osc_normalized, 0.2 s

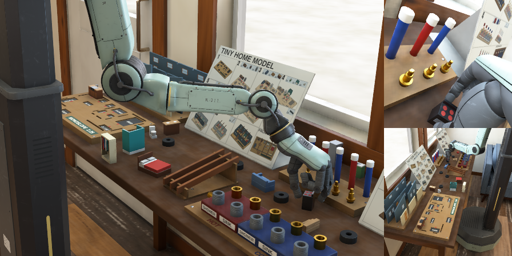R 485 -344 22, 2 -3 -100, 53 -85 4, 23, tips 19 27 149, 20 86 150, 8 52 89, -14 48 79. Base. Camera -545 -1318 721, 53 77 -36, 83 -56 2

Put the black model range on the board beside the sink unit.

[-0.002, -0.004, -0.003, 0.000, 0.000, 0.000, 0.61, 0.000, 0.007, 0.000, 0.000, 0.000, 0.000, 0.000, 0.000, 0.000, 0.000, 0.000, 0.000, 0.000, 0.000, 0.000]
